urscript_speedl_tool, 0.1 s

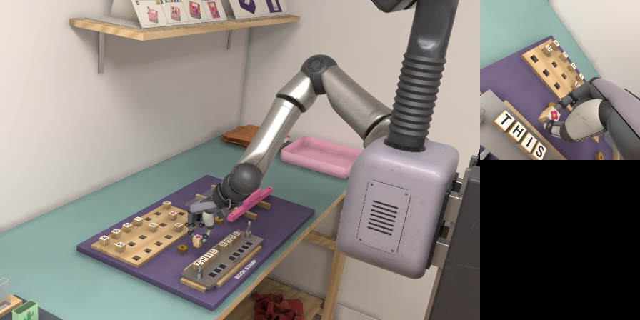R -30 634 1122, 0 100 0, -88 0 48, 6, tips 13 26 104, 13 53 105, 6 37 54, -8 34 49. Base. Camera 726, 4 36 93, 99 -11 0

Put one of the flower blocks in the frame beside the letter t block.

speedl(in_tool([0.071, -0.130, 0.034, 0.00, 0.00, 0.00]), a=5)
rq_move(255)
set_thumb([0.000, 0.000, 0.000])
set_index([0.000, 0.000, 0.000])
set_middle([0.000, 0.000, 0.000])
set_ring([0.000, 0.000, 0.000])
set_base([0.000, 0.000, 0.00])
